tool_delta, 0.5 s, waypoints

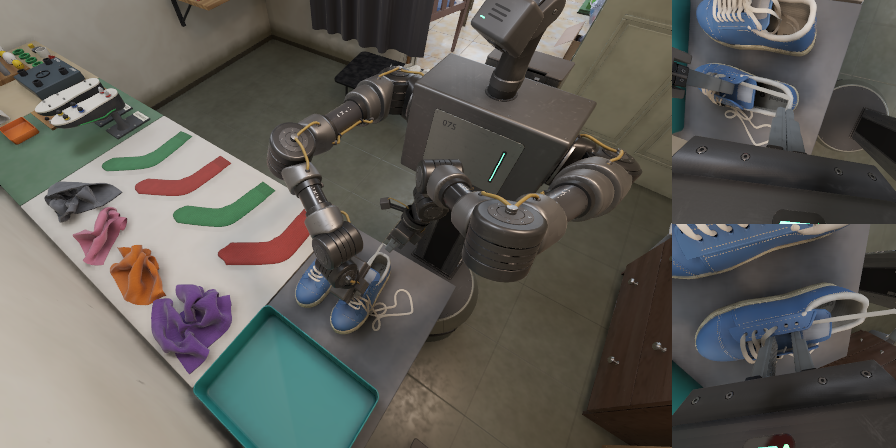R 31 829 347, 28 95 15, 55 -29 78, 21. L 122 780 448, -36 93 -5, 56 26 79, 0. Base. Camera 920, -4 83 56, 100 4 0

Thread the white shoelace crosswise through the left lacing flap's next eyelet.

R489498501500500500501 L500501500500500500501
